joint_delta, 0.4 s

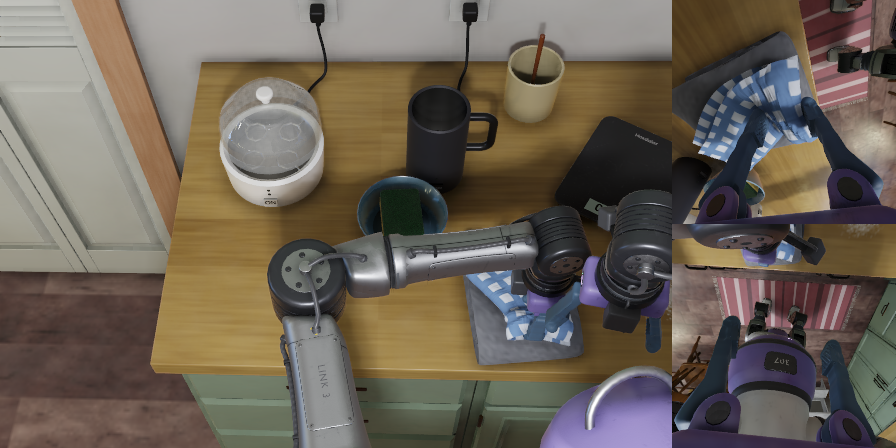R joints 117 5 -82 88 -63 100 -93, 374 46 302, 0 0 -100, 0 -100 0, 100. L joints 93 28 -92 97 92 -89 -13, 484 108 88, 0 0 -100, -99 -14 0, 42. Torso joints 268. Camera -104 201 1228, 50 17 -85, 24 -97 -5

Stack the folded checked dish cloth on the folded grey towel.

L504499503503505495504500
